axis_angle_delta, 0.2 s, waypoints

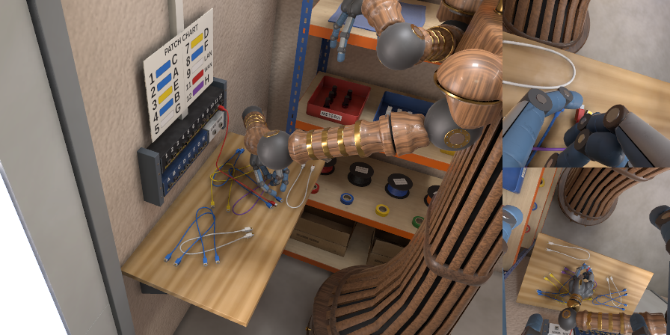R 356 -166 592, -19 15 -97, 43 90 5, 195, tips 0 -110 179, 109 0 179, 0 109 179, -109 0 179. L 527 20 70, -51 33 -80, -67 44 61, 0, tips 0 -21 146, 20 0 179, 0 24 106, -20 -1 179. Base. Camera 266 1226 1254, 22 -72 -66, -94 -34 5

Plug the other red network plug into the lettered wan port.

right position: 0.0 0.1 0.0; rotation: 0.59 0.40 -0.70 0.2; thumb: 0.0 0.0 0.0; index: 0.0 0.0 0.0; middle: 0.0 0.0 0.0; ring: 0.0 0.0 0.0
left position: 0.5 -0.2 -0.4; rotation: -0.12 -0.38 0.92 10.8; thumb: 0.0 -0.5 -0.6; index: 0.0 0.0 0.0; middle: 0.0 0.2 0.6; ring: 0.0 0.0 0.0
base: 0.0 0.0 0.0
